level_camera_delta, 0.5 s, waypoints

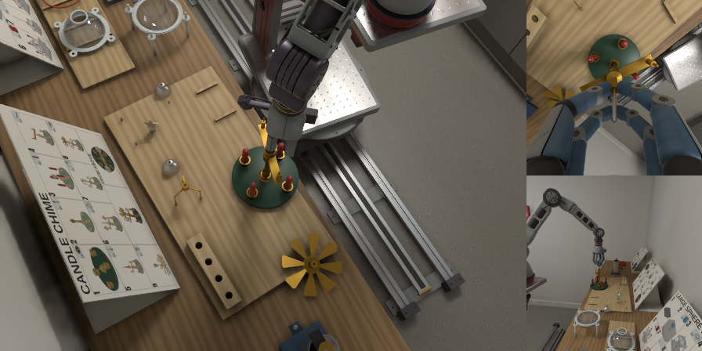R 102 936 476, 0 100 0, 16 0 99, 4, tips 18 -9 147, 18 11 146, -18 5 145, -18 -5 145. Base. Camera 1143, 7 92 39, 100 -7 0

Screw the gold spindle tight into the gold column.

R499500497500522500508t500495500i500505500m500504501r500496501 B500500500
